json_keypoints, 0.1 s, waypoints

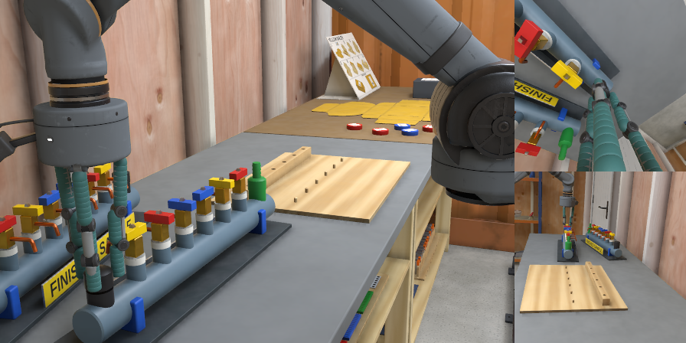R 617 169 102, 0 0 -100, -100 5 0, 32. Base. Camera 178 684 397, 39 -88 -27, -92 -40 -2
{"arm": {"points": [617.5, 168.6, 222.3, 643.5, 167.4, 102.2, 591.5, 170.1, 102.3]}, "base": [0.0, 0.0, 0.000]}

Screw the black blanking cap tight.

{"arm": {"points": [618.3, 168.4, 222.5, 636.5, 152.9, 102.5, 599.6, 183.9, 102.5]}, "base": [-0.1, -0.5, 0.000]}
